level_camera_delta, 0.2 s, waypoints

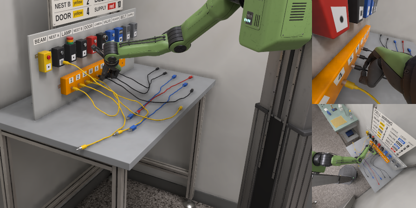R -206 606 1646, -39 91 15, 43 4 90, 2, tips 17 32 107, 19 55 108, 6 43 74, -10 41 66. Base. Camera 676, 2 40 92, 100 -6 0

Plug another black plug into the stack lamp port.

R499500500500500500499t500498500i501495499m500500500r500499499 B500500500
